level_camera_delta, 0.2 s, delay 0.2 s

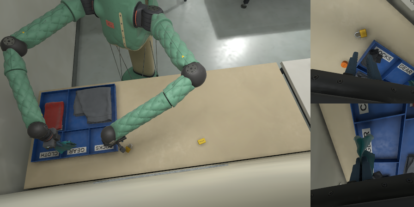R -621 1028 145, 5 98 -22, -20 22 95, 3. L -245 1015 160, 0 100 0, -89 0 -46, 22. Base. Camera 1237, -2 93 37, 100 2 0

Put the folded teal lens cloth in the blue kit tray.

R438505471494506499497 L501500500 B500500500
